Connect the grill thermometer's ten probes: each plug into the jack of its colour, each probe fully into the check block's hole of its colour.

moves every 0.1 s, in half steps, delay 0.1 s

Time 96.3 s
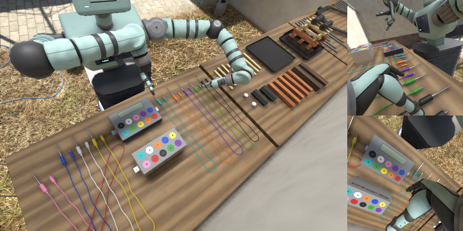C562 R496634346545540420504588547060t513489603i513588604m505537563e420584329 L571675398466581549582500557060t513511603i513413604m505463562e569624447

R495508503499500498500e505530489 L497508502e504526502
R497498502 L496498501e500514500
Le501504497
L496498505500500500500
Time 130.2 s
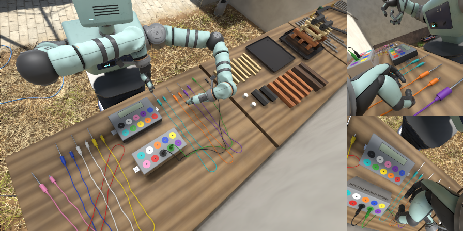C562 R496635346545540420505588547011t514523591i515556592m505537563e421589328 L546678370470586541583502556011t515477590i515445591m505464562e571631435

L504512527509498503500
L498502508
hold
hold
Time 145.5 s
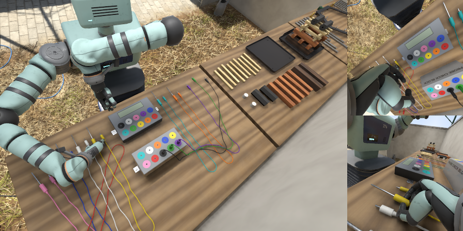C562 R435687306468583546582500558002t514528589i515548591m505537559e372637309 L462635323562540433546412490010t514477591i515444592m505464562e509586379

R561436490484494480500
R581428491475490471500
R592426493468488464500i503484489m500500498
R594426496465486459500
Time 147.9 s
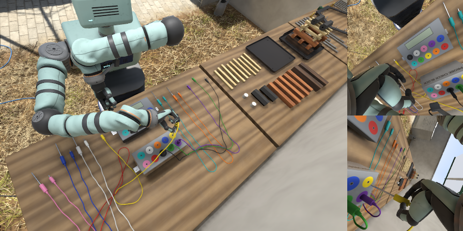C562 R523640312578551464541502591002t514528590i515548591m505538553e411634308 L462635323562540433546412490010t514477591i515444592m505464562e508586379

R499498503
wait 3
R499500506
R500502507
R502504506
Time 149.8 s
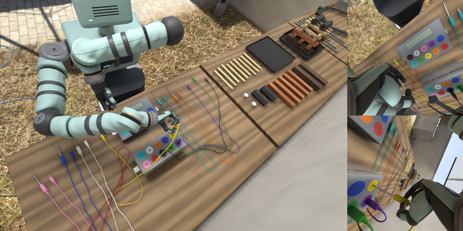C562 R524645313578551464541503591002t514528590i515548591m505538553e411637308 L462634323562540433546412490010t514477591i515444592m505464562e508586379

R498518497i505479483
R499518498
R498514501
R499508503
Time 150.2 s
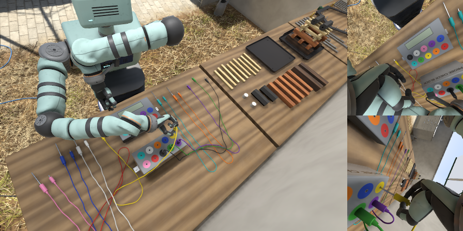C562 R523650312578551464541503591002t515529589i515548591m505538553e410639308 L462635323562540433546412490010t514477591i515444592m505464562e508586379

R499508503
R499510503 L501498502
R499510503
R499510503
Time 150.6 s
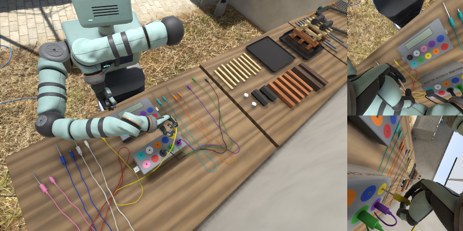C562 R523652312578551463541503591002t515529589i515548592m505538553e410641308 L462635323562540433546412490010t514477591i515444592m505464562e509586379

R499518503
R498528501
R500536500
R500536500
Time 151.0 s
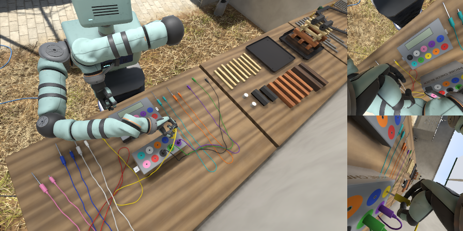C562 R523656312578551464541503591002t514529589i515549592m505538553e410643308 L462634323562540433546412490010t514477591i515444592m505464562e509586379

R498530501
R498522501
R498518501
R498518501
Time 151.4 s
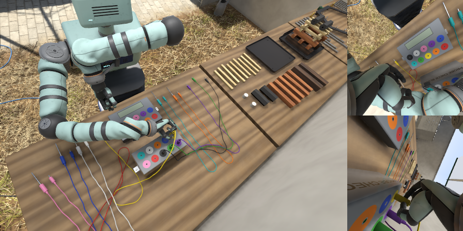C562 R523661312578550464541503591002t514529589i515549592m505538553e409646309 L462635323562540433546412490010t514477591i515444592m505464562e509586379

R498518501501500502500
R498520501
hold
hold
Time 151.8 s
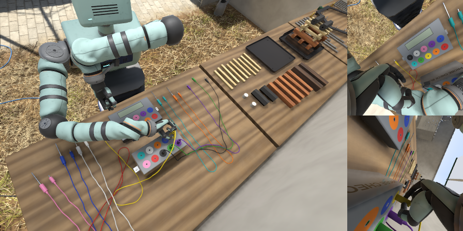C562 R523662312578550464541502591002t512529589i515549592m505538553e409647309 L462634323562540433546412490010t514477591i515444592m505464562e509587379

hold
R500506500t503512494i503487492 L501496497
R500498500500500500500t501500500i500499500 L499496496
R500496500t500499500i500501500
R498496501t500498500i500501500 L498496501
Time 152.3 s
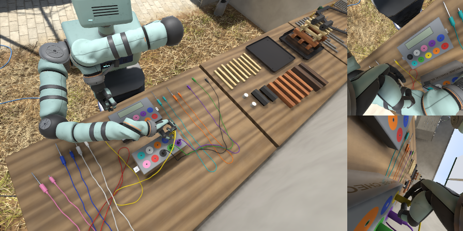C562 R523661312578551464541501591003t512528589i515550592m505538553e409647309 L462635322562540433546412490010t514477591i515444592m505464562e508587379

R487484506t500498500i500501500
R471472507t500497500i500501499
R441470502501498504500t501496501i500505499m500499503
R414480491500496510500m500499506
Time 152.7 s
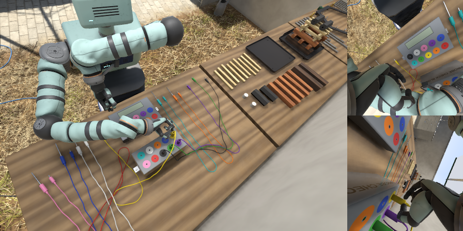C562 R518658312578551464541502591007t512526589i515552592m505538553e406645308 L462634322562540433546412490010t514477591i515444592m505464562e508587379

R394490483498494516500t502498501i500503500m500498506
R385498477500490522500m500500505
R381502474501488526500m500500504
R380502473499488527500
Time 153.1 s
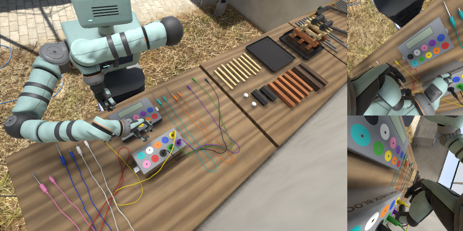C562 R494657308573561468535507593011t514523590i515556592m505536560e388641306 L462634322562540433546412490010t514477591i515444592m505464562e508586379

R380504473499488530500
R380504473498488533500m500500501
R382504472498488533500
R382506472499486534500
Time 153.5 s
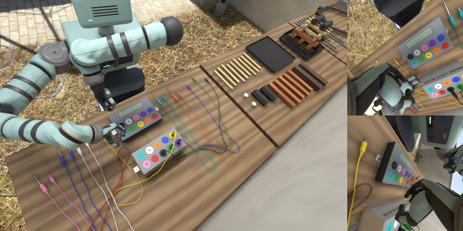C562 R467659301561575472525516596011t514523590i515556592m505536562e370634309 L462634322562540433546412490010t514477591i515444592m505464562e508586379

R382506472500486536500
R382506472500486536500
R380506470499486537500
R380508470497486538500
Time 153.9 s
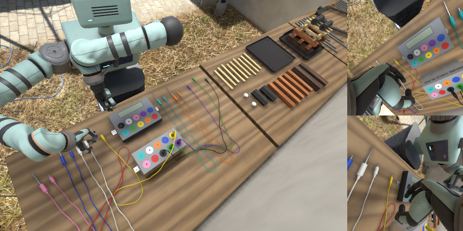C562 R440661295543588477510520597011t514523590i515556592m505536562e359626314 L462634322562540433546412490010t514477591i515444592m505464562e508587379

R380508473498484540500
R380506473500484539500
R382506472500486539500
R382508472497486538500
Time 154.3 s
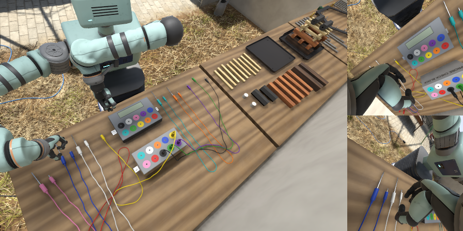C562 R413664288519596480492522597011t514523590i515556592m505536562e353621319 L462634322562540433546412490010t514477591i515444592m505464562e508587379

R382508472497486538500
R382508472497486538500
R382510472499486537500
R380510473499486537500
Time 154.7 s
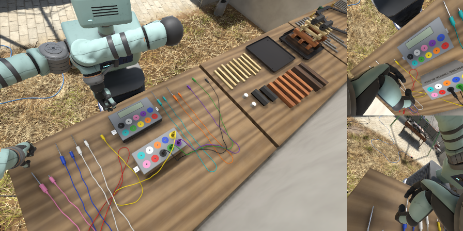C562 R385667281495598479476519595011t514523590i515556592m505536562e349617323 L462634322562540433546412490010t514477591i515444592m505464562e508587379

R382508472498486536500
R382508472496486534500e497486507
R382510472498488533500
R379510471498488533500
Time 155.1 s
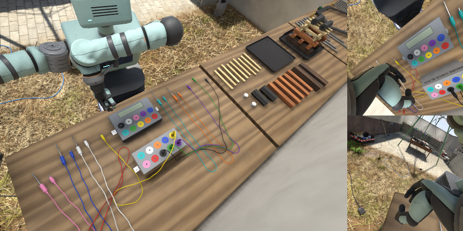C562 R358670274473593477463512592011t514523590i515556592m505536562e346614326 L462634322562540433546412490010t514477591i515444592m505464562e508587379

R379512471497488531500
R380512470497488528500
R383512470498490526500
R390512473496490522500
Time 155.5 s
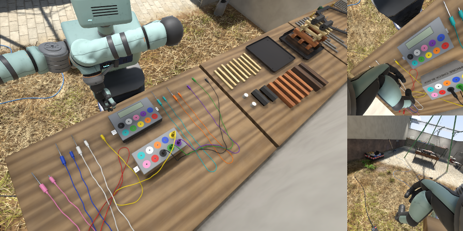C562 R331673267456586473454504589011t514523590i515556592m505536562e344616327 L462634322562540433546412490010t514477591i515444592m505464562e508587379

R412512480497492517500
R439510488498496511500
R469504494
hold
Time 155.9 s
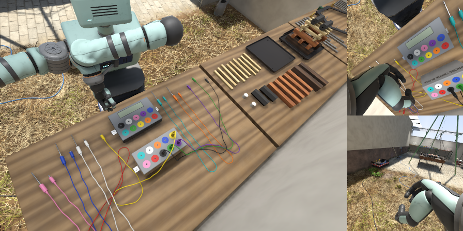C562 R314677263449581471450500587011t514523590i515556592m505536562e344620326 L462634322562540433546412490010t514477591i515444592m505464562e508587379

hold
hold
hold
hold
B499498505
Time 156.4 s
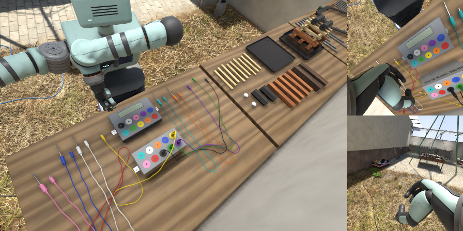C562 R313677263449581470450500586011t514523590i515556592m505536562e344620326 L462634322562540433546412490010t514477591i515444592m505464562e508587379

B498494514
B497490525
B496486534
B495482543
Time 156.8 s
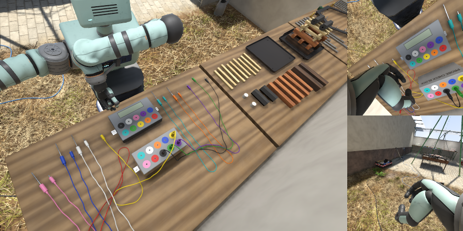C562 R320676256451581467445500584011t514523590i515556592m505536562e346620322 L465634324566540436547412493010t514477591i515444592m505464562e508587382

B494479551
B493476559
B493473565
B492471570
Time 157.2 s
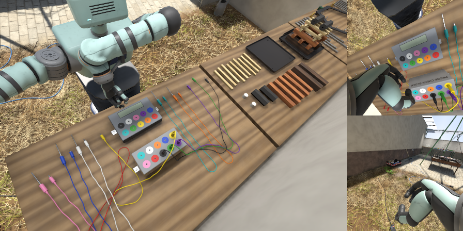C562 R342676238457581460432500573011t514523590i515556592m505536562e356620308 L473634329575540448547412501010t514477591i515444592m505464562e506587392

B492469574
B492468576
B492468577
B492468578
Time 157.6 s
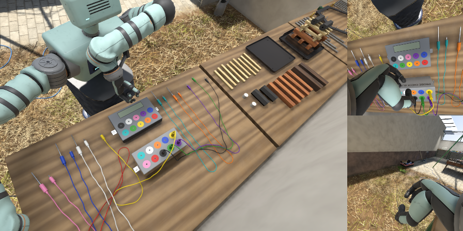C562 R376677219467581451417500556011t514523590i515556592m505536562e373620291 L483634337585540467546412511010t514477591i515444592m505464562e501587407

B492469576
B492470573
B492471569
B492473564
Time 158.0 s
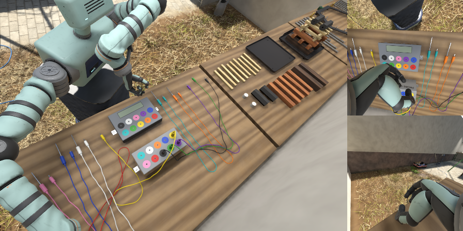C562 R414676209479581444406500535011t514523590i515556592m505536562e395620278 L491634349591540487542412522010t514477591i515444592m505464562e492587421

B493476558
B495480551
B495483542
B496487532
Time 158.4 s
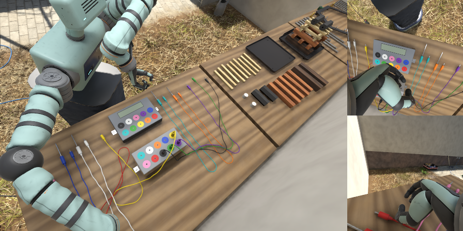C562 R443677207489581442402500518011t514523590i515556592m505536562e414620271 L495634358592540503538412529010t514477591i515444592m505464562e483587430

B497491523
B498495513
hold
hold
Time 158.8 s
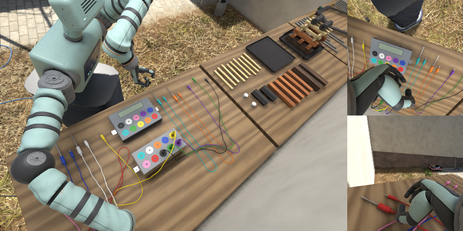C562 R453677207493581441401500512011t514523590i515556592m505536562e422620270 L495634361591540509536412531010t514477591i515444592m505464562e479587433

hold
hold
hold
R499514503500498500500 L493492512500510500500
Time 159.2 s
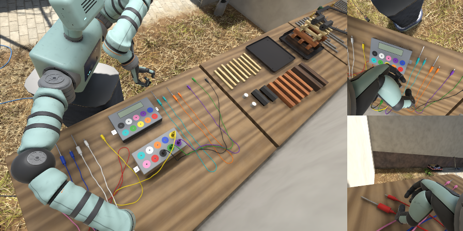C562 R453677207493581441401500512011t514523590i515556592m505536562e421620270 L496634361591540509536412531010t514477591i515444592m505464562e479587433

R501530502500496500500 L488488525500522500500
R502520503 L486488533500530500500
L486490536499534498500
L486502533500526500500
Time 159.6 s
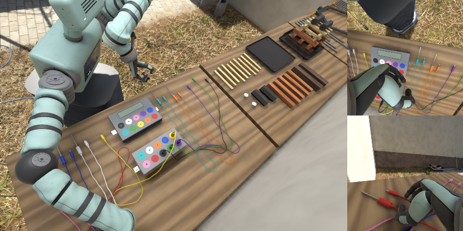C562 R454682207494581441401500511011t514523590i515556592m505536562e423622270 L493633366591540492540412524010t514477591i515444592m505464562e481586440

L488512525500512500500
L493508512500504500500
hold
hold
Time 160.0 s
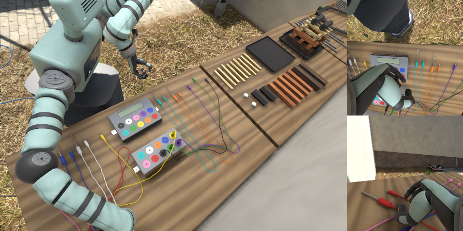C562 R454681207494581441401500511011t514523590i515556592m505536562e423622270 L492635370590539483542412520010t514477591i515444592m505464562e483587448

L498498504
hold
hold
hold
R498494504 L498496504
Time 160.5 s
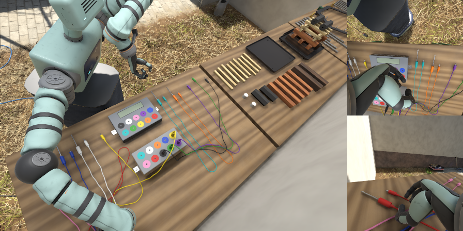C562 R454681207494581441401500511011t514523590i515556592m505536562e423622270 L492635370590540483542412520010t514477591i515444592m505464562e483587448

hold
hold
R498494501
hold
R499504496503500501500
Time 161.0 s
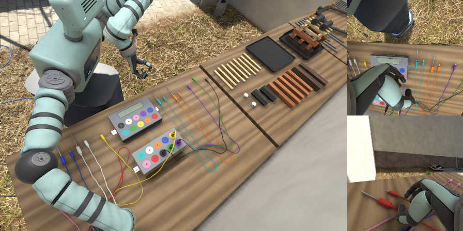C562 R454681207494581441401500511011t514523590i515556592m505536562e423622270 L492635370590540483542412520010t514477591i515444592m505464562e483587448

R502518484504500499500
R502526474506500498500
R500528471
R498518472
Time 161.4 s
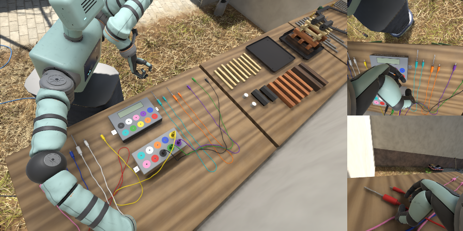C562 R454686203494583445401500511011t514523590i515556592m505536562e427625270 L492635370590540483542412520010t514477591i515444592m505464562e483587448

R497504478
R497498485
R495502489
R496502493 L499498503
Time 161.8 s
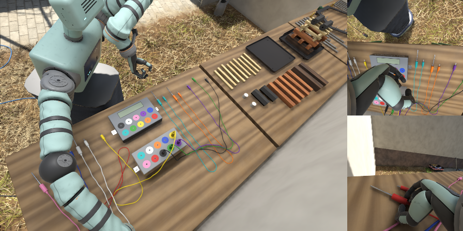C562 R454689198494583445401500511011t514523590i515556592m505536562e431630271 L492635370590540483542412520010t514477591i515444592m505464562e483587448

hold
R498498501
hold
hold
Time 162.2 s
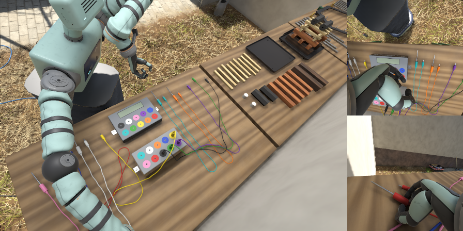C562 R454689197494583444401500511011t514523590i515556592m505536562e432632271 L492635370590540483542412520010t514477591i515444592m505464562e483587448

Ri499500500m500500501
Rt500505500i500495500
hold
Ri501495500
Ri500495500
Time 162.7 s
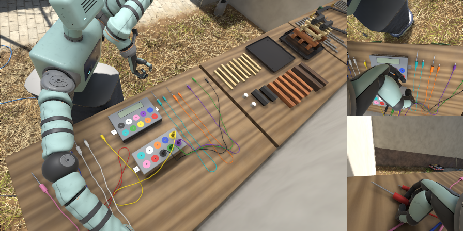C562 R454689197494583444401500511006t514526590i515553592m505536562e432632271 L492635370590540483542412520010t514477591i515444592m505464562e483587448

Rt500497500i501495500
Rt501503498i501494497m500500499
Rt501511494i502489493m500500498
Rt502517491i503486490m500500497
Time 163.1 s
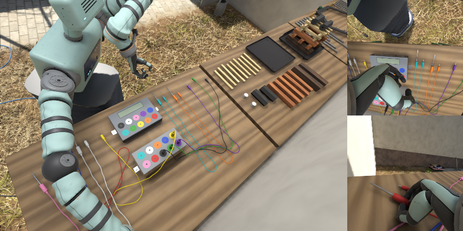C562 R454689197494583444401500511005t514525590i515549592m505536562e432632271 L492635370590540483542412520010t514477591i515444592m505464562e483587448

R500484510500500500500t502514493i503489493m500500497
R503460519502500499500i502488494
R515442543507504496500t501511496i502490495m500500497
R531438574510508490500t501509497i502491496
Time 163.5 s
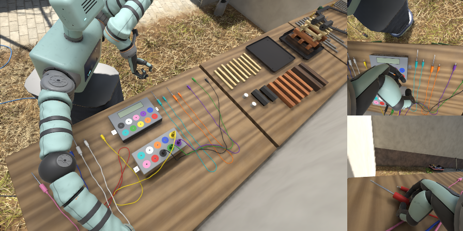C562 R455686198494583445401500511002t515528589i515548590m505536558e431629271 L492635370590540483542412520010t514477591i515444592m505464562e483587448

R542440595514512485500t501510496i501490494m500500497
R547442601519514485500t502512495i501488493
R548446603520514484500t503514493i501487491m500500498
R546448604522516483500t503515492i502485490m500501498
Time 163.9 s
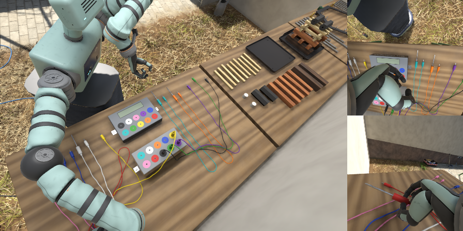C562 R464674217499589454402509519002t514528589i517548591m505536555e427618271 L492635370590540483542412520010t514477591i515444592m505464562e483587448

R547448606523516480500t503516491
R549448607523518480500
R549450607525518480500
R550450606527518479500
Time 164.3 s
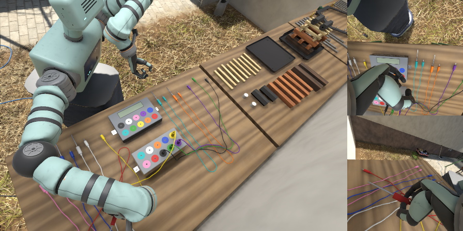C562 R475663240508594468407519532002t515529589i516548591m505537553e426612273 L492635370590540483542412520010t514477591i515444592m505464562e483587448

R550452606528518476500
R549452607528520476500
R549452607528520476500
R549454607529520475500
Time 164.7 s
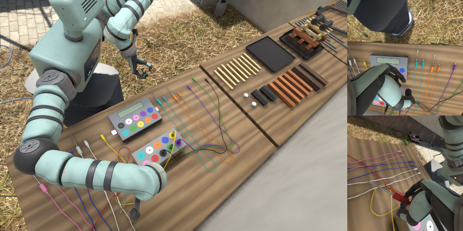C562 R487653263521596484417526549002t515529589i516548591m505537553e428611274 L492635370590540483542412520010t514477591i515444592m505464562e483587448

R549454607529520475500
R549454607529520475500
R550454609529520475500
R549456607529520475500e521506505
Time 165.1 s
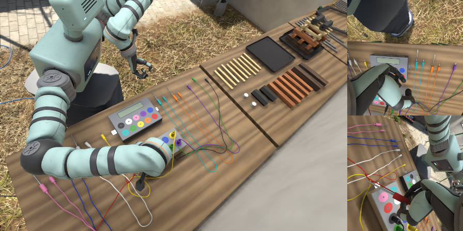C562 R498643287538593499430529566002t515529589i516548591m505537553e430613274 L492635370590540483542412520010t514477591i515444592m505464562e483587448

R550456609528518474500e521510505
R550454609528518474500e529514507
R550456609528518476500e531512510
R550458609528518476500
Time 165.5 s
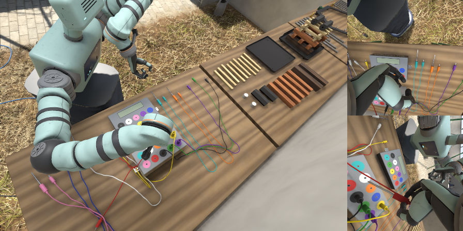C562 R510634310555583510446526580002t515529589i516548591m505537553e435615275 L492635370590540483542412520010t514477591i515444592m505464562e483587448

R550460609528518476500
R550458609526516478500
R551458611524516479500
R549460612523516480500t502517492i503483490
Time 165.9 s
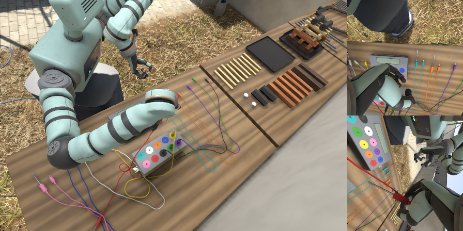C562 R522625334569571516461518590002t515529589i516548591m505537553e443616279 L492635370590540483542412520010t514477591i515444592m505464562e483587448

R548462610521514481500
R547466608519512482500
R542474597517510486500
R532486575512508489500t504518490i504482488
